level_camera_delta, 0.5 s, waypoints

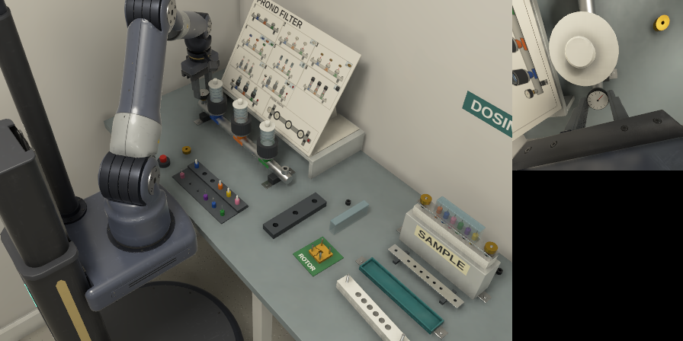R -167 1005 1356, 1 100 -1, -67 0 -74, 38. Base. Camera 1892, 0 70 71, 100 1 0

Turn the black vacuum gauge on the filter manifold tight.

R500500500500501500511 B500500500
